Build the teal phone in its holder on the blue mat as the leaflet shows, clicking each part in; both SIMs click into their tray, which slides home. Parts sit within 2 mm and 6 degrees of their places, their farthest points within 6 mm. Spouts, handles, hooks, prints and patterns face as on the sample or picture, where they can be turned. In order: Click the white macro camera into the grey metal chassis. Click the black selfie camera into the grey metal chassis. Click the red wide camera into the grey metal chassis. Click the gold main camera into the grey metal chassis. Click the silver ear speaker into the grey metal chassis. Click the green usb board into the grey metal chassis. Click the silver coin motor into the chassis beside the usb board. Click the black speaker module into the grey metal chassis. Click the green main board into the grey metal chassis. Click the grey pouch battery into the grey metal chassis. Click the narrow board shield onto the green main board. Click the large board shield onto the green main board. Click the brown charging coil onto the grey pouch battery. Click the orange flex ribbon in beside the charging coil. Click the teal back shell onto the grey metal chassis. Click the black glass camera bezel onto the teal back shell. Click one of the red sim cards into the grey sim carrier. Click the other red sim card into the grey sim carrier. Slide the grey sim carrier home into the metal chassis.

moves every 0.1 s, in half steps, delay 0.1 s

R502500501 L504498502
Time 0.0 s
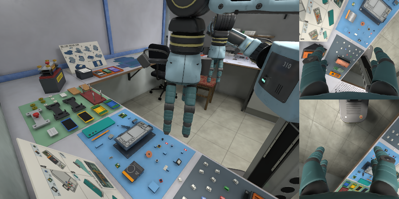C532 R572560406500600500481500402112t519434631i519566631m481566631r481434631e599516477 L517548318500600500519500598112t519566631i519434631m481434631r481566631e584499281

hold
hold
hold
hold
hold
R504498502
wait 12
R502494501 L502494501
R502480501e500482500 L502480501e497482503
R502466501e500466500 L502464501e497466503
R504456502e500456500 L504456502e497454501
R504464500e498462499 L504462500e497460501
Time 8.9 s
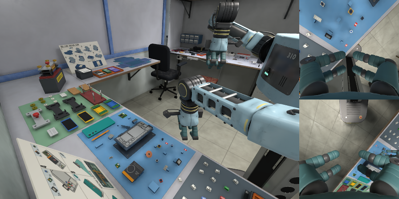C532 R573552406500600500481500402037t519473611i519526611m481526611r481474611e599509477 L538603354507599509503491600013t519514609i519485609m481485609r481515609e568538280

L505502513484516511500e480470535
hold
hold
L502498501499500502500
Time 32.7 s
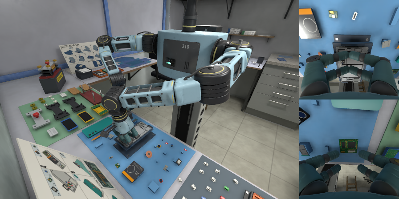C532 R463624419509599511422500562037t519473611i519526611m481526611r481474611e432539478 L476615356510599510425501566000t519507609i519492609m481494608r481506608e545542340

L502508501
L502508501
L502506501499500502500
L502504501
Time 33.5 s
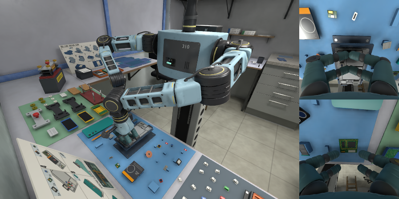C532 R463624419509599510422500562037t519473611i519526611m481526611r481474611e432539478 L476617356508599509424500566000t519507609i519492609m481494608r481506608e545542340

L504528500t500495498
L504530500t500495497i500509495
L503528499
L503526499
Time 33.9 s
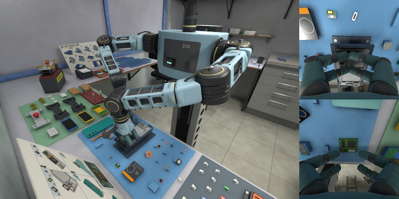C532 R463624419509599510422500562037t519473611i519526611m481526611r481474611e432539477 L476618356507599508424500566000t519506607i519491606m481494608r481506608e545543340

L503516499
L504506500
L504500500
L504494500t500496499i500507498m500505496r500495496
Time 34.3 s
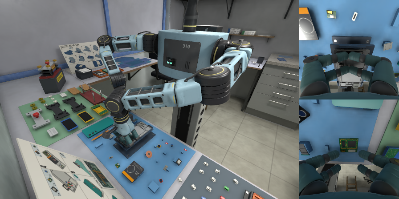C532 R463624419509599510422500562037t519473611i519526611m481526611r481474611e432539477 L476618356507599508424500566000t519506607i519491606m481494608r481506608e545543340

Lt500499499i500502499m500502499r500498499
L504496502t500501499i500498499m500499500r500501500
Lt500503499i500496499m500497500r500503500
Lt500505499i500494499m500494499r500506499
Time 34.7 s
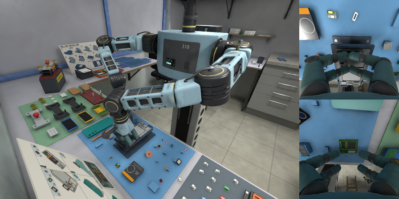C532 R463624419509599511422500562037t519473611i519526611m481526611r481474611e432539478 L476617356508599509424500566000t519507607i519491607m481493609r481507609e545543340

Lt500505501i500497501m500493500r500507500
Lt500504502i500498502
Li500499502
hold
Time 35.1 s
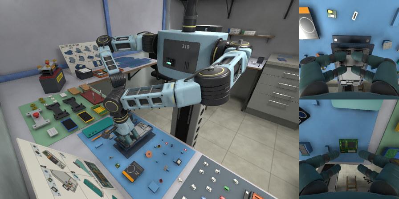C532 R463624419509599511422500562037t519473611i519526611m481526611r481474611e432539478 L476617356509599510424500566009t519512607i519487607m481487609r481513609e545543340

L503496499t500501501i500499501
L503494499
L503490499
L504488500
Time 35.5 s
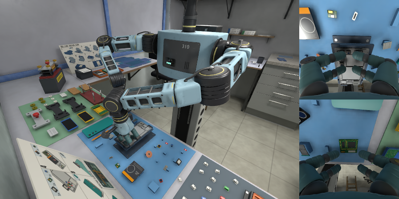C532 R463624419509599511422500562037t519473611i519526611m481526611r481474611e432539478 L476617356509599510424500566012t519514609i519486609m481486609r481514609e545543340

L504486500
L508484497500502500500
L526480481500508500500t500498499i500503499m500503499r500497499
L548478460500516500500t500498500i500502500m500502500r500498500
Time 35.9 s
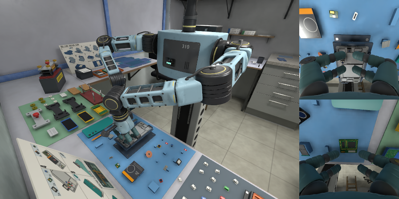C532 R463624419509599511422501562037t519473611i519526611m481526611r481474611e432539478 L477614356509599510425500566011t519514609i519486609m481486609r481514609e546541339

L584484430500528500500t500498499i500503499m500503499r500497499
L610496404500538500500t500500501i500500501m500500501r500500501
L630518389501546498500t500500501i500500501m500500501r500500501
L638536382501548498500
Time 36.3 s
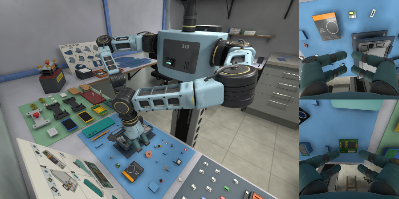C532 R463624419509599510422501562037t519473611i519526611m481526611r481474611e432539478 L492613342510599508439500579008t519512609i519488609m481488609r481512609e561539330

L634548384501548498500
L623552395501544498500e593506478
L594544421499534497500
L562532449499522497500
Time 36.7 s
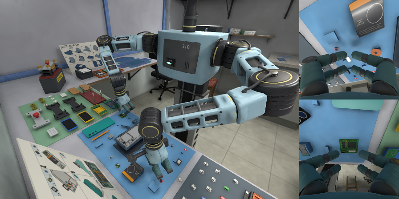C532 R463624419509599511422500562037t519473611i519526611m481526611r481474611e432539478 L510620326512599506458500591008t519512610i519488609m481488609r481512609e574540326

L531520474
L515514491
L505508498
L502504501
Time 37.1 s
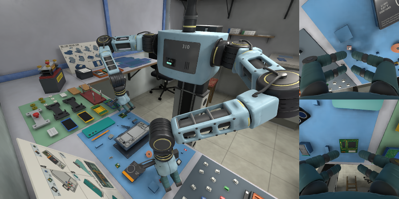C532 R463624419509599511422500562037t519473611i519526611m481526611r481474611e432539478 L516624321513599505465500594008t519512610i519488609m481488609r481512609e579541325

L502502501
hold
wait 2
L499508502499502502500
L499516502
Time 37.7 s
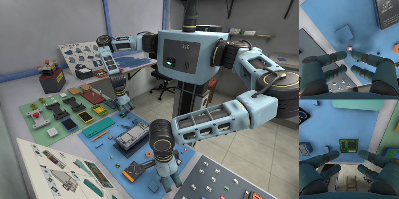C532 R463624419509599511422500562037t519473611i519526611m481526611r481474611e432539478 L516624321513599505464500593008t519512610i519488609m481488609r481512609e579541325

L502520501502504501500
L502518501
L502514501
L501510503
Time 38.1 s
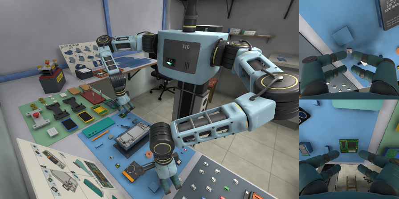C532 R463624419509599511422500562037t519473611i519526611m481526611r481474611e432539478 L516627321513599505466500594008t519512610i519488609m481488609r481512609e579542326

L502506501
Lt500495500i500505500m500505500r500495500
hold
Lt500495500i500505500m500505500r500495500
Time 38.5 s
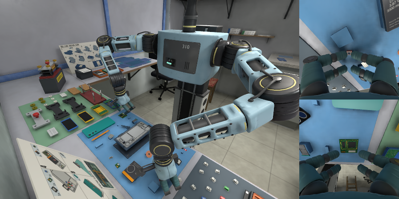C532 R463624419509599511422500562037t519473611i519526611m481526611r481474611e432539478 L516629321513599505466499594002t519509610i519491609m481491609r481509609e578543326

Lt500499500i500501500
Lt500498498i500504497m500502498r500498498
Lt500497497i500505496m500503497r500497497
Lt500496497i500506496m500504497r500496497
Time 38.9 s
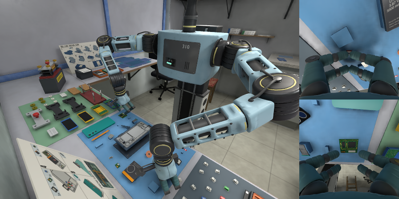C532 R463624419509599511422500562037t519473611i519526611m481526611r481474611e432539478 L516629321513599505466499594001t519508610i519491610m481494608r481507608e578543326

L501498503m500504497r500496497
L501496503t500495497i500507495m500504497r500496497
L502492501m500505497r500495497
L499486502t500494496i500508494m500505496r500495496
L494472508499496502500
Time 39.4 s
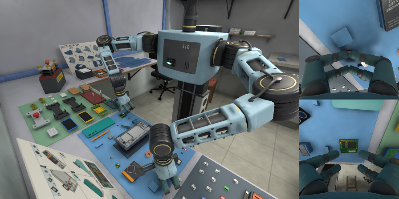C532 R463624419509599511422500562037t519473611i519526611m481526611r481474611e432539478 L516628321513599505466500594001t519508610i519491610m481494608r481506608e579543326

L484460521499492502500i500510493m500506495r500494495
L454450554500480500500
L426446588500468500500
L398446617501456498500
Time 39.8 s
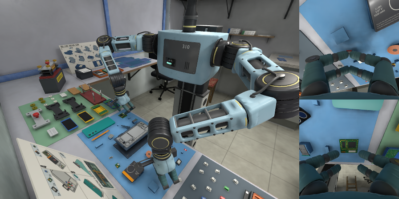C532 R463624419509599511422500562037t519473611i519526611m481526611r481474611e432539478 L512622325512599506460500592001t519508610i519491610m481494607r481506607e575540326

L385450631500448500500
L383462636500446500500
L389476628500450500500
L413488602502460501500
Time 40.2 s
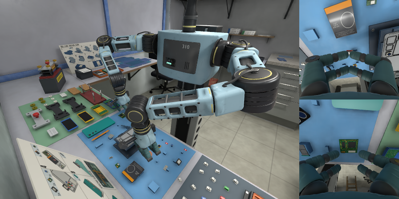C532 R463624419509599511422500562037t519473611i519526611m481526611r481474611e432539478 L493614346511599508437500577001t519508610i519491610m481494607r481506607e558540331

L443496569502474501500e437502533
Re500492491 L471502535501486503500
L489504515
L500506504
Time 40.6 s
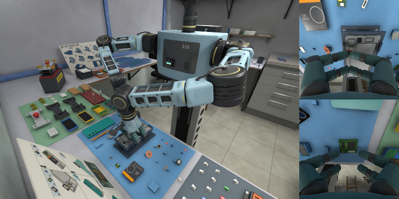C532 R463624419509599511422501562037t519473611i519526611m481526611r481474611e431538477 L483614357509599510426500567001t519508610i519491610m481494607r481506607e551540336

L502504501
hold
hold
hold
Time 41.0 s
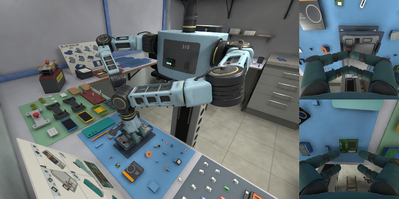C532 R463624419509599510422500562037t519473611i519526611m481526611r481474611e431538477 L483615358509599510426500567001t519508610i519491610m481494607r481506607e551540336

L503504499497498503500
L503508499494498504500
L502510501491498505500
L502510501
L502508501
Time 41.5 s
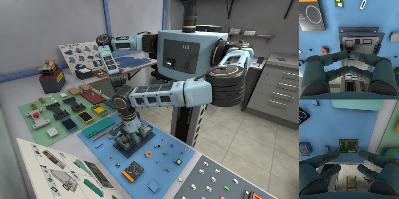C532 R463624419509599511422500562037t519473611i519526611m481526611r481474611e431538477 L483616357507599507425500566001t519508610i519491610m481494607r481506607e551540336

L504506500
L504510500
L504514500
L503522499
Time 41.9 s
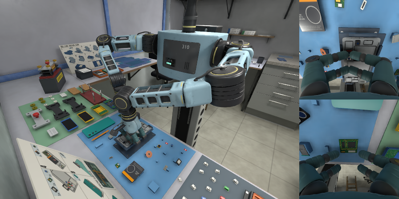C532 R463624419509599510422500562037t519473611i519526611m481526611r481474611e431538477 L483617357506600506425500566001t519508610i519491610m481494607r481506607e551541336

L503526499500500500500
L503530499
L504528500
L504528500
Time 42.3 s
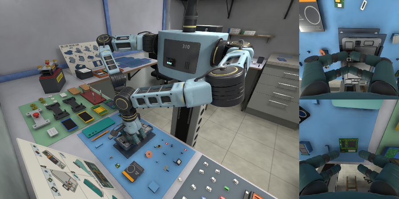C532 R463624419509599510422500562037t519473611i519526611m481526611r481474611e431538477 L483618357505600505425500566001t519508608i519491608m481494607r481506607e551541336

L504526500
L504518500
L504508500
L504500500
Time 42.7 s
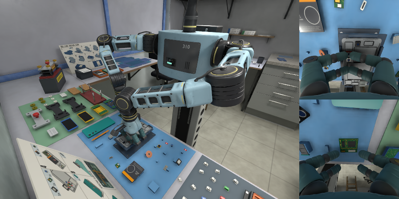C532 R463624419509599510422500562037t519473611i519526611m481526611r481474611e431538477 L483618357504600505425500566002t519508607i519490607m481494607r481506607e551541336

L504496500t500495498i500508497m500504497r500496497
L504496500t500498499i500502499m500502499r500498499
Lt500501499i500498499m500499500r500501500
Lt500503499i500496499m500497500r500503500
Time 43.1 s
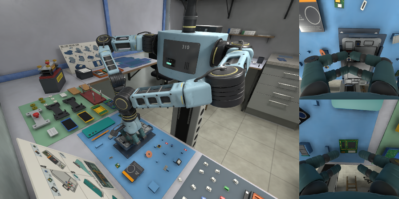C532 R463624419509599511422500562037t519473611i519526611m481526611r481474611e431538477 L483617357506600506425500566002t519508608i519491608m481494608r481506608e551541336

Lt500505499i500495499m500496499r500504499
Lt500504500i500498500m500494500r500506500
Lt500503501i500499501m500495501r500505501
Lm500496501r500504501
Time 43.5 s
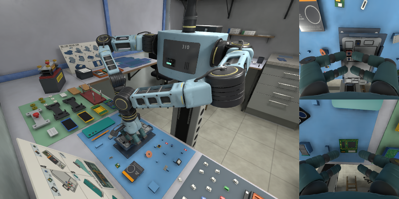C532 R463624419509599511422500562037t519473611i519526611m481526611r481474611e431538477 L483617357506600506425500566010t519513607i519487607m481489608r481511608e551541335

Lt500501501i500499501m500498501r500502501
L502496501t500501501i500499501
L502494501
L502490501
L502488501
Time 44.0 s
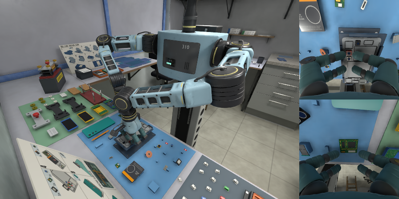C532 R463624419509599511422500562037t519473611i519526611m481526611r481474611e431538477 L483617357506600506425501566012t519514609i519486609m481486609r481514609e551541336

L506484501500496500500
L510480502500486500500
L524472506500464500500t500498499i500503499m500503499r500497499
L535468511503438499500t500499500i500501500m500501500r500499500
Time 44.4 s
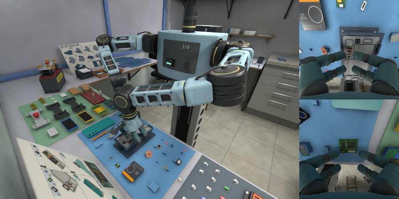C532 R463624419509599511422500562037t519473611i519526611m481526611r481474611e431538477 L484614357506600506422501563012t519514609i519486609m481486609r481514609e553539334

L549470513503412499500t500498499i500503499m500503499r500497499
L559480515504392500500t500500501i500500501m500499501r500501501
L564498513504378500500i500499501
L568514510504372500500
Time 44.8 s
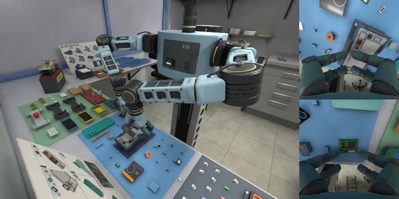C532 R463624419509599511422501562037t519473611i519526611m481526611r481474611e431538477 L490610359503600509404500527009t519513608i519488608m481488608r481512608e559537331

L569534507506370501500
L568548504506372501500
L565556502505384502500e565520487
L555554500504402502500
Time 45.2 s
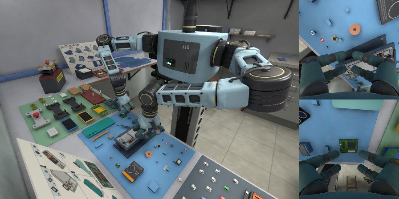C532 R463624419509599511422501562037t519473611i519526611m481526611r481474611e431538477 L500614360494599511410499457010t519513609i519487609m481487609r481513609e572539327

L539544500502430501500
L526532501502456501500
L513520499500478500500
L506514501
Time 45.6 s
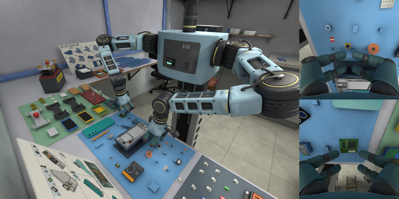C532 R463624419509599511422500562037t519473611i519526611m481526611r481474611e431538477 L507622360489599508438500421011t519513609i519487609m481487609r481513609e579542325

hold
L502504501
hold
hold
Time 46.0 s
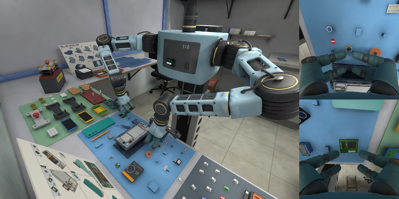C532 R463624419509599511422500562037t519473611i519526611m481526611r481474611e431538477 L508624360489599508441500419011t519513609i519487609m481487609r481513609e579542326

L502500501
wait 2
L501508503
L501514503
L501520503
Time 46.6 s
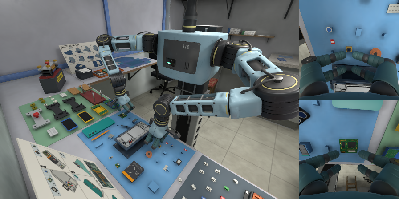C532 R463624419509599511422500562037t519473611i519526611m481526611r481474611e431538477 L508625360489599508441500419011t519513609i519487609m481487609r481513609e579543326

L501518503502500501500
L501516503
L501512503
L502506501
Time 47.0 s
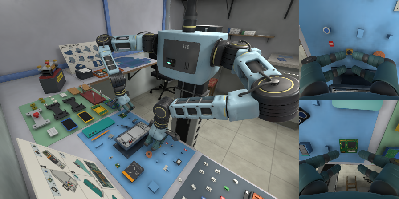C532 R463624419509599511422500562037t519473611i519526611m481526611r481474611e431538477 L508628360489599509441500419011t519513609i519487609m481487609r481513609e578544326

Lt500495500i500505500m500505500r500495500
hold
Lt500495500i500505500m500505500r500495500
Lt500497500i500501500m500505500r500495500
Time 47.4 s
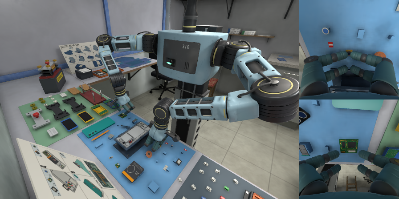C532 R463624419509599511422500562037t519473611i519526611m481526611r481474611e431538477 L508628360489599509441500419004t519510610i519490610m481491609r481509609e578545326

Lt500498498i500502498m500501499r500499499
Lt500497497i500506496m500503497r500497497
Lt500495496i500509494m500505495r500495495
Lt500495496i500510493m500506495r500494495
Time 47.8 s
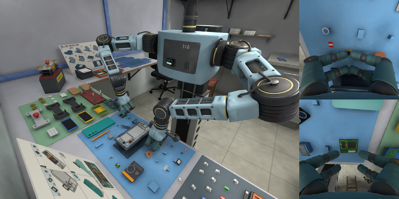C532 R463624419509599511422500562037t519473611i519526611m481526611r481474611e431538477 L508628360489599509441500419004t519509610i519490610m481494608r481506608e578545326

hold
L502498501
L502496501
L502492501
L502486501
L499474502500504500500
